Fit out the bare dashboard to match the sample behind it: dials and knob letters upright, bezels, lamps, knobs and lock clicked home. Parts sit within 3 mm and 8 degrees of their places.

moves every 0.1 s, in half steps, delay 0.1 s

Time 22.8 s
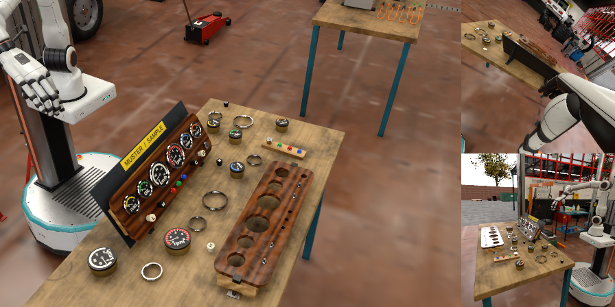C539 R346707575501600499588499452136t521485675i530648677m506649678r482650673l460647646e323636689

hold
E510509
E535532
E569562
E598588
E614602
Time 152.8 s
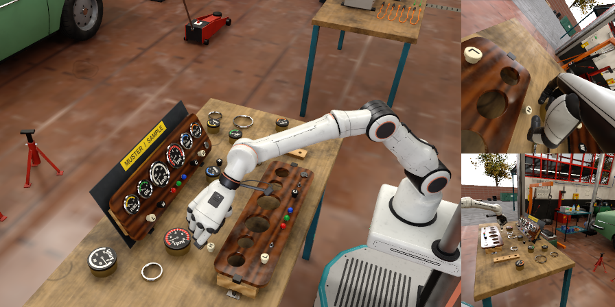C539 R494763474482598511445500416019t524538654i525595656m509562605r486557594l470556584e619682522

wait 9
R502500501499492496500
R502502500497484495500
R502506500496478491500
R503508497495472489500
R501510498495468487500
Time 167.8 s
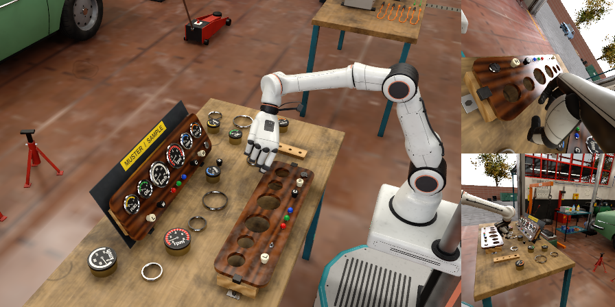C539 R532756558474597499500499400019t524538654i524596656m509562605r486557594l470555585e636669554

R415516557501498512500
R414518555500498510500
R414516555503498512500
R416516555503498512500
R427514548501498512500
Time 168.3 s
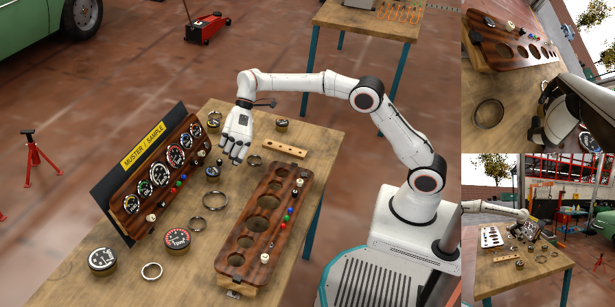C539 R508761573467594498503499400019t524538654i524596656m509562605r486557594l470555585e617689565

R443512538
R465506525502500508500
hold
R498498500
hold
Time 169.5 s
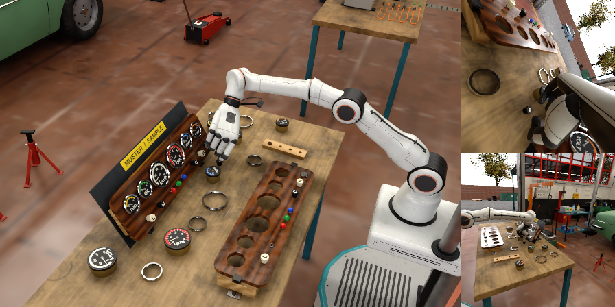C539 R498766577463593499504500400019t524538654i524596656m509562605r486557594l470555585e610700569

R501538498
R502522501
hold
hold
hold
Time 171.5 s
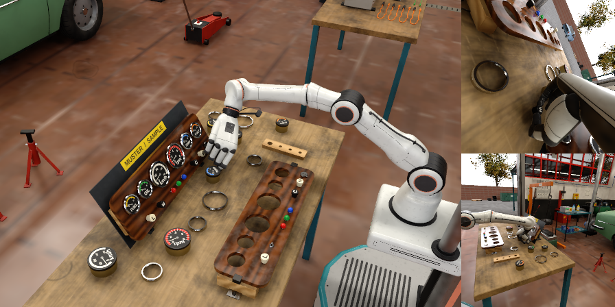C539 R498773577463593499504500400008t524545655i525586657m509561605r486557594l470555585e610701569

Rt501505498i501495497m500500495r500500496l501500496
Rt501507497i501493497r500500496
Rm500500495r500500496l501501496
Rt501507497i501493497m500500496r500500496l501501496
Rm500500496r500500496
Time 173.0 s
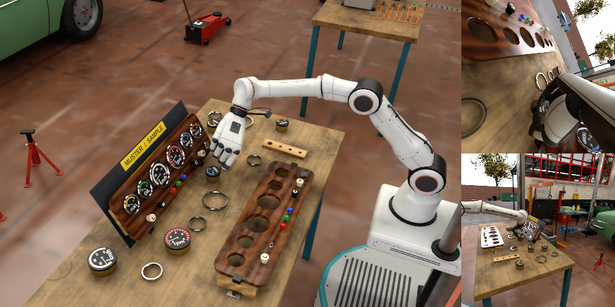C539 R505762560463593505487500401007t524546654i525585656m509564589r486560580l469559572e623679557

R541478404500524500500
R539478403500524502500
R539478403500524502500
R539478405500524500500
R539476404498524500500
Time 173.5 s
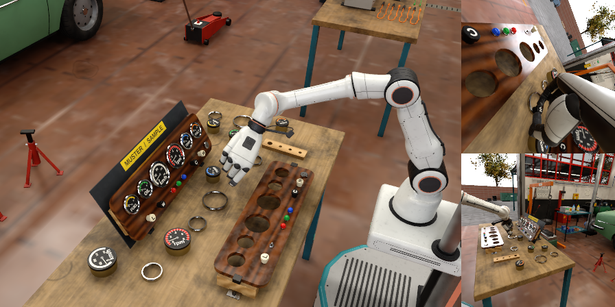C539 R515757533466593514463501407007t524546654i525585656m509564589r486561580l469560572e642664542

R539476404499524502500
R539478404500526502500
R538480407500524500500
R535482412498522500500
R532484418498522500500
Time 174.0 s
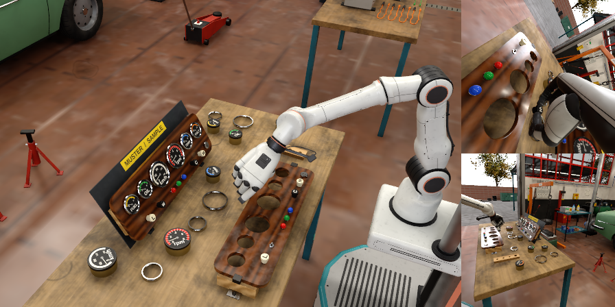C539 R526752508470593522442500418007t524546654i525585656m509564589r486561580l469560572e658658534

R528488434500518500500
R522490445500514502500
R520492452499512502500
R520492452498510500500
R520494452498510500500
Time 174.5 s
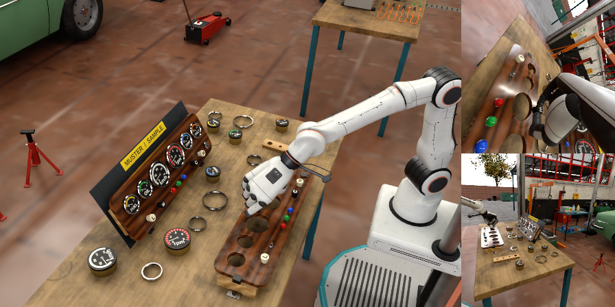C539 R532750492473593526431500427007t524546654i525585656m509564589r486561580l469560572e663657531

R520494452500512500500
R522494454500512500500
R521496450500514500500
R525498439500518500500
R528500428500522500500
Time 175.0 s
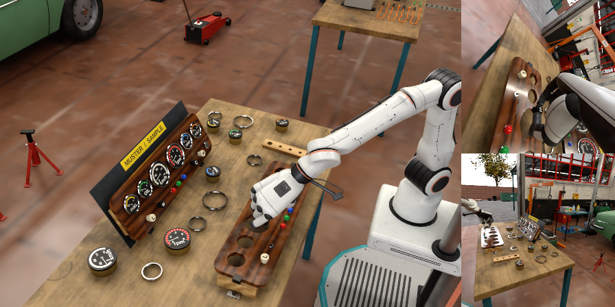C539 R538749478477593529422500438007t524546654i525585656m509564589r486561580l469560572e663657528

R523508439500516500500
R515524466500506500500
R507524486
R503510497
hold
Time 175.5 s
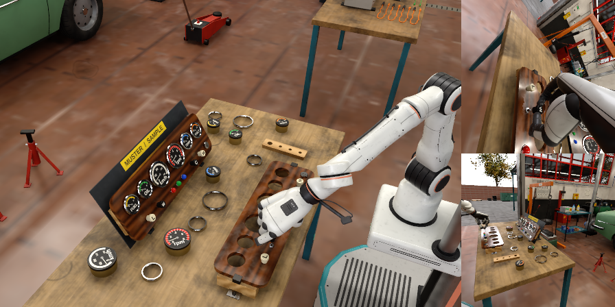C539 R541754468479593531417500444007t524546654i525585656m509564589r486561580l469560572e661658524

hold
hold
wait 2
R504508499500502500500
R505516497500504500500
R504520499
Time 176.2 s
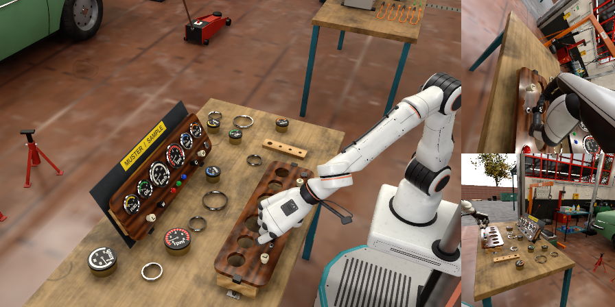C539 R542755468480593531417500445007t524546654i525585656m509564589r486561580l469560572e661658524

R502514501
R502508501
hold
hold
R503494503
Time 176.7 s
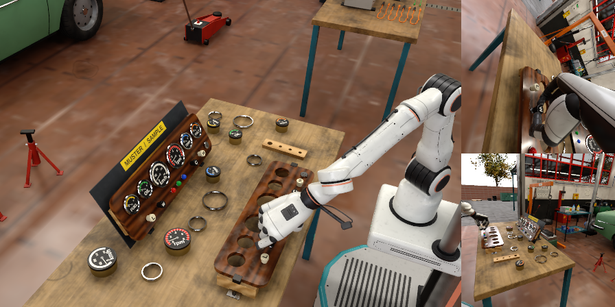C539 R542757467480593531416500445007t524546654i525586656m509564589r486561580l469560572e660659523

R502480501t502507498i501493498
R502480501
hold
hold
hold
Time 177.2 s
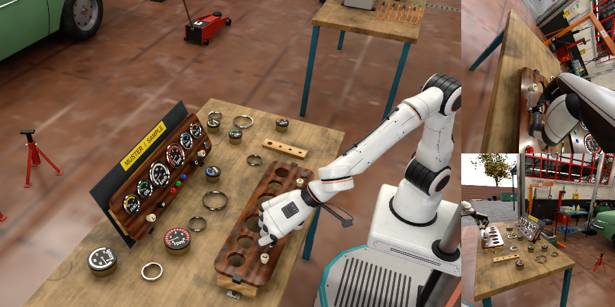C539 R542755468480593531416500445007t525546654i525586657m509564589r486561580l469560572e661658524

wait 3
R500500500500504500500
R500504500500508502500
R500510500
R502514501
R502510501
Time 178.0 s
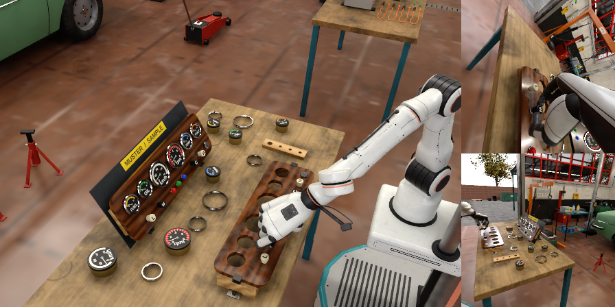C539 R542757467481593532414500448007t525546654i525586657m509564589r486561580l469560572e660659523

hold
hold
hold
R502506501t502512495i502488494m500500502r500500501l501499501
R502514501t503518491i504481490
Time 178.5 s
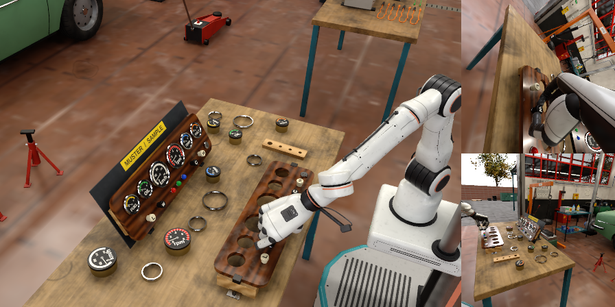C539 R542758467480593532415500448007t525546654i525586657m509564589r486561580l469559572e660659523

R502520501t503519491i504480489m500500501
R502522501500500498500t503519492r499500499l500501500
R502520501m500500499
hold
hold
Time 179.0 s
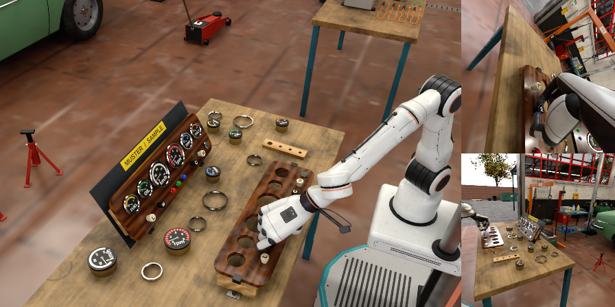C539 R542760467480593531415499448006t523547652i525585655m509564590r485561580l468560573e659659522

R502510501t503516495i503483493r500501499l501500499
R502500501t503515496i503485494
R502494501t503513496i503486494
R502492501t503512496
R502492501i502487494
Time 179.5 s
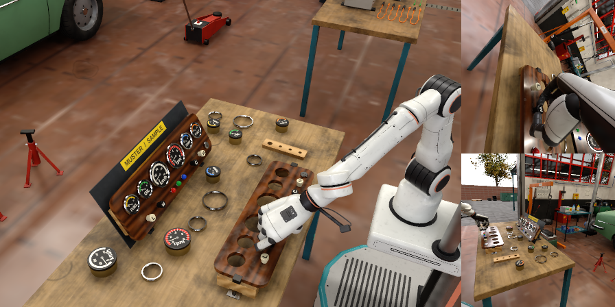C539 R542759467481593532415500448006t523547654i526585656m509564589r485561579l469560572e659659523

hold
Rt502511495i501488494
Rt502511496
hold
Ri502488495
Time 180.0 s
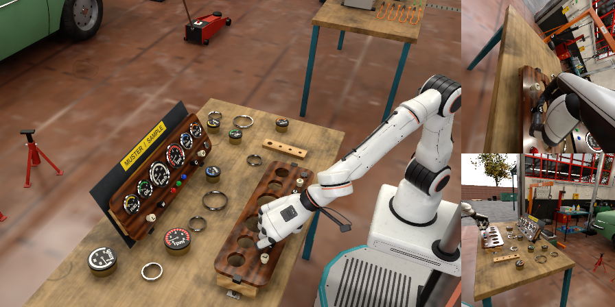C539 R542758467481593532415500448007t524546654i525585656m509564589r485561579l469560572e659659523

Rt502513495i503486494l500500501
R500506502t503519492i504481490
R502516501t503520491i504480489
R502520501i503479489l501500500
R502522501
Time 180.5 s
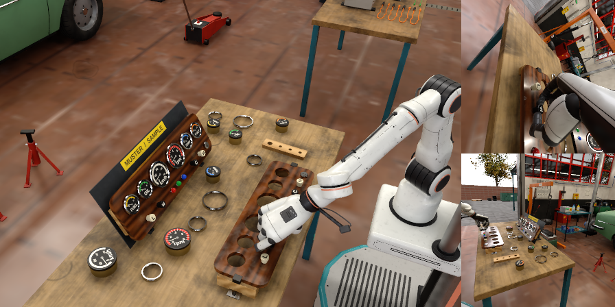C539 R542759467481593532415500448006t522547653i525584656m509564589r485561579l468560572e659659522

R502522501
hold
hold
R502510501t504518494i503483492
R502502501t505516495i503485493
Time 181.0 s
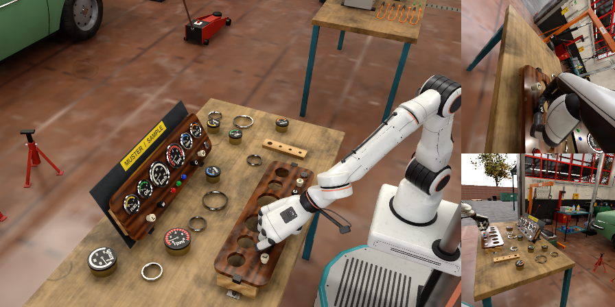C539 R542760467481593531415500448006t522547653i525584656m509564589r485561579l469560572e659659522

R502494501t504514496i502486494
R502490501
R502492501t503513495i502487494
hold
Rt502512495
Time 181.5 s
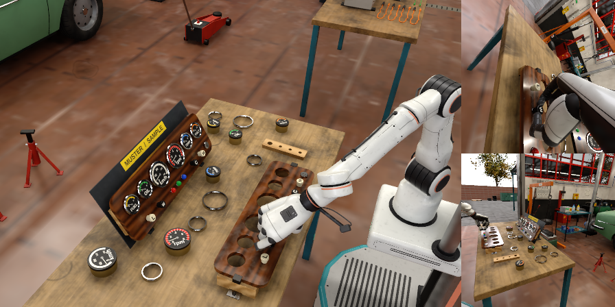C539 R542758467481593532415500448007t523546654i525585657m509564589r485561579l469560572e659659523

Ri502488494
hold
Rt502512496
Rt502514495i503486493
R502508501t503520492i504480490
R502518501t503521491i504480489
R502522501
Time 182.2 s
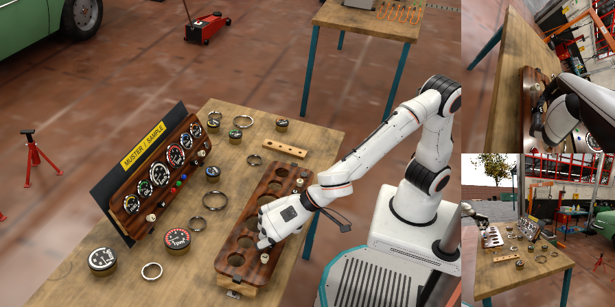C539 R542759467481593532415500448006t522547654i526584656m509564589r485561579l469560572e659659522

R502528501
R502526501
hold
hold
R502512501t505518494i503483493
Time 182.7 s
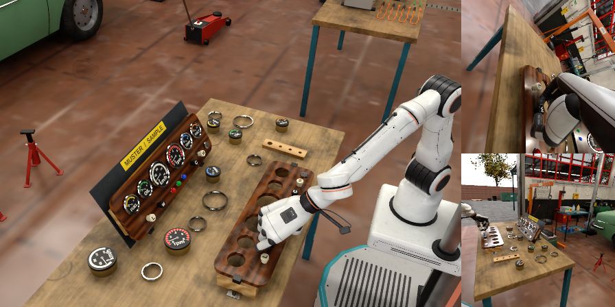C539 R542760467480593531415499448006t521546652i526584655m509564589r485561579l469560572e659659522

R502502501t505516495i502485494
R502494501t505515495i503486494
R502488501t504514495i502487494
hold
R502490500i502487494
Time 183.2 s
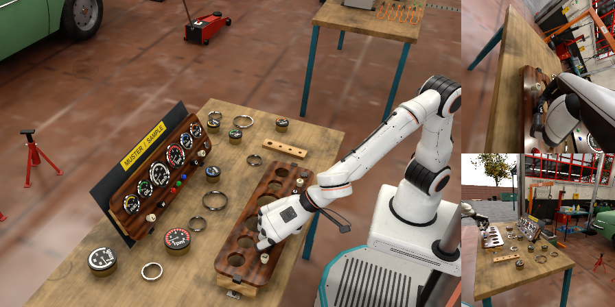C539 R542759467481593532415500448007t522546655i525584656m509564589r485561579l469560572e659659522

Rt503513495i502488495
hold
hold
R502494501500506500500
R502496501500514500500
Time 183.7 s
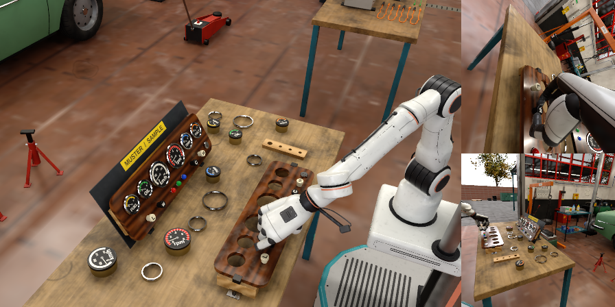C539 R542759467482593532414501449007t523545655i525584657m509564589r485561579l469560572e659659522

R502498500500516502500t502513494
R502498500500512502500
hold
R502498501500504500500
R502498501500502500500
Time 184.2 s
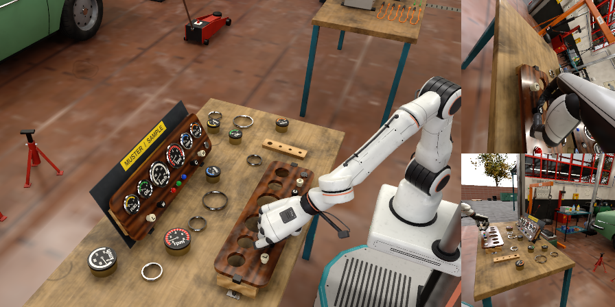C539 R542759467484593534409500458007t522545655i525584657m509564589r485561579l469560572e658660521

hold
hold
Rt501506497i501494497
Rt499500500i500499500
Rt500499500i500501500
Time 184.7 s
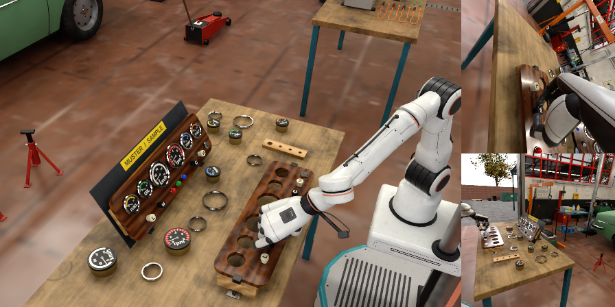C539 R542759467484593534409500457008t522544655i525584657m509564589r485561579l469560572e658660521

Rt500499500i500502500
Rt501498500i500502500
Rt500498500i499502500
Rt501494499i499508499m500499506r500497504l501497503
Rt501497499i499506499m500499508r500498504l500498504
Rt502499499m500500508r500497509l501497508
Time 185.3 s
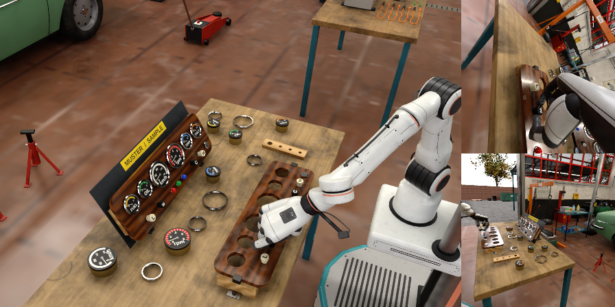C539 R542759467484593534409500458018t523539655i524593656m509563595r486559583l469557575e658660521

Rm500500508r500500506l501500505
Rm500499507r500499504l501500503
Rm500499506r500500503l501500502
Rr500500503l500500502
Rm500500502r500500503l500500502
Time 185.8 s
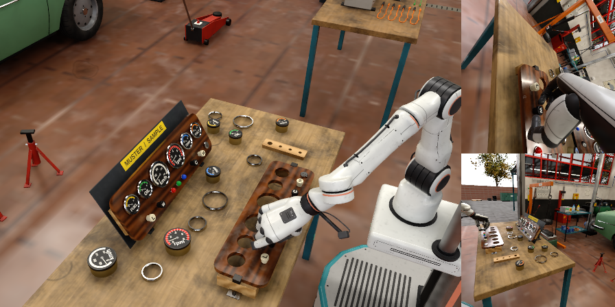C539 R542759467484593534409500458016t524540654i524593656m509562604r486558590l469556581e658660521

Rr500500503l500500502
R500490502
R502472501r500499502l501499502
R502452501
R500438500
R500442502
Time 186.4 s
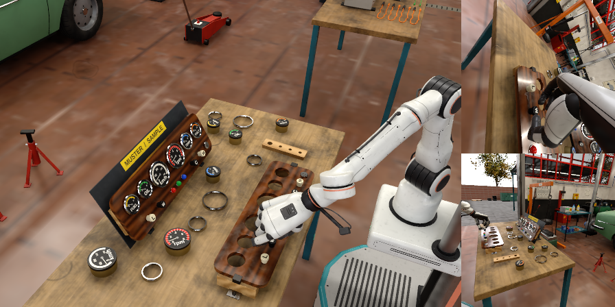C539 R542752467484593534409500458016t524540654i524593656m509562605r486557594l470556584e660659522

R500456502
R500472502
hold
hold
hold
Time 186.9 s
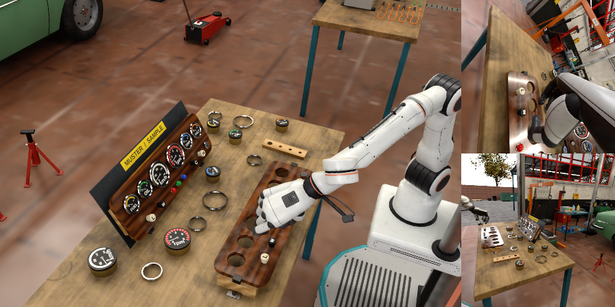C539 R542743467484593534409500457016t524540654i524593656m509562605r486557594l470556584e662658523

R502498501
Rt500500502i500502503m500500501
Rt501492511i498513514m499501516
Rt500475521i500531521m498513544
Rt501456520i504545517m497552566
Rt500458510i510538506m500582553
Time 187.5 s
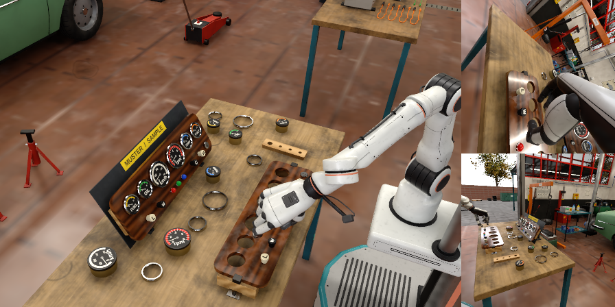C539 R542744467484593534409500458066t524515676i524627679m507576652r486557594l470556584e662658523

Rt497470500i505519499m501572526
Ri506507498m503539503
Rm502512499
hold
R496500509t500507501i501494501m500495500
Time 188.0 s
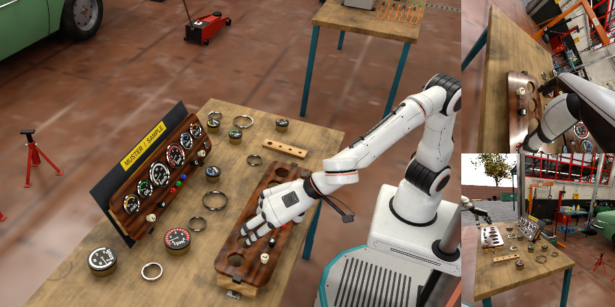C539 R542743467484593534409500458136t521485675i533648677m509648678r486557594l470556584e662658523

R486502530497498497500t500513501i500488501m500488500
R474504555495494495500t500515501i500486501m500488500
R463506577491492496500t500512500i500489500m500488500
R457508588488492495500t500512500i500489500m500488500
R454508593490494494500t500512500i500490500m500488500
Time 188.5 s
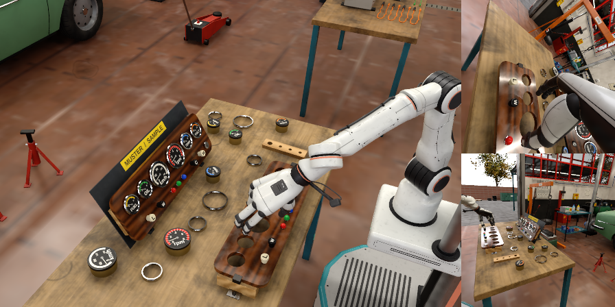C539 R534745482486595528412501452105t522504677i533630678m509631678r486557594l470556584e660658527

R453508595490494494500t500513500i500490500m500488500
R456510593490492494500t500511500i500489500m500488500
R456508591491492496500t500501500i500497500m500495500
R454508591491492496500t500505500i500497500m500497500r500500499l500500499
R454508593491492496500t500499500m500499500r500499500l500500501
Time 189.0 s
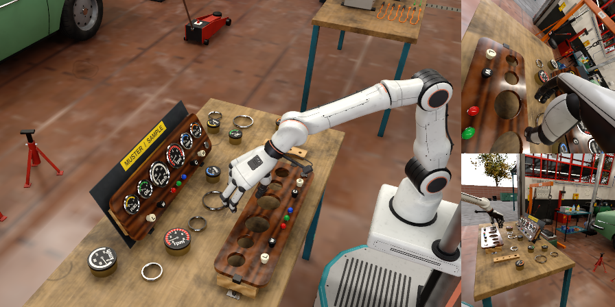C539 R520748507490598518416502446080t522516677i533618678m509617678r486557594l470556584e651660532

R454508593490492494500t500503500i500496500m500496500r500500501
R456508593490492494500t499500500i500500499m500499500r500500501l501500501
R456508591491494496500t500514499i500494499m500494499r500501497l501500498
R454510593491494496500t499500500i500499500m500499500r500500499l501500500
R456510591490492494500t500505500i500496501m500496500l500500499
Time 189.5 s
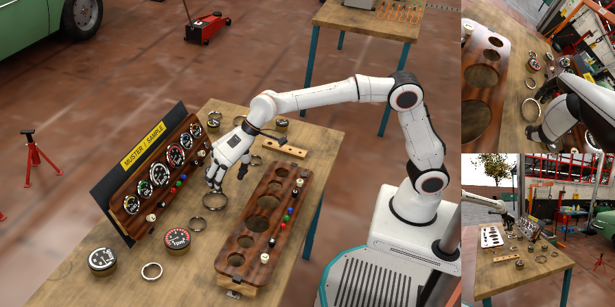C539 R507751532495599509421501439066t521525676i533613678m509612677r486557592l470556584e634668541

R456508591490492494500t500494500i500500501m500501500l500500501
R456508591491494496500m500501500
R460508583493494496500
R471506562495496497500t500499500
R482504539496498499500
